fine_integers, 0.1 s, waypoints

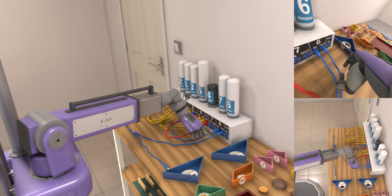R 703 100 63, 22 23 -95, 30 -94 -17, 6, tips 18 30 104, 18 66 105, 6 36 86, -9 31 79, -18 32 70. Base. Camera 21 -888 767, 38 84 -38, 89 -45 -11
70346,9984,6271,-28842,-4090,-3696,642,1770,2956,10383,1798,6599,10481,590,3598,8625,-861,3119,7858,-1816,3228,7011,0,0,0

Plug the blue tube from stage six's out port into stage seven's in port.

65636,16439,6292,-27374,-8615,-3011,579,1753,3006,10394,1790,6600,10473,626,3596,8560,-861,3117,7743,-1781,3270,7048,3,15,0
